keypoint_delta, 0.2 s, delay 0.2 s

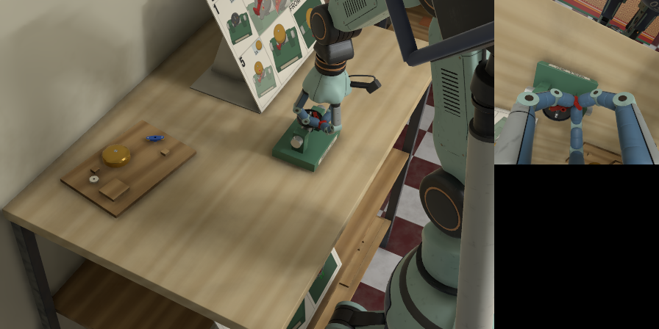R 184 942 1088, 0 100 0, -60 0 -80, 8, tips 0 -12 132, 10 6 133, -11 6 133. Base. Camera 1031, 2 70 72, 100 -3 0

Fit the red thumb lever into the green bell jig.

R500502500495500494504500506t500505497i493496495m506494495
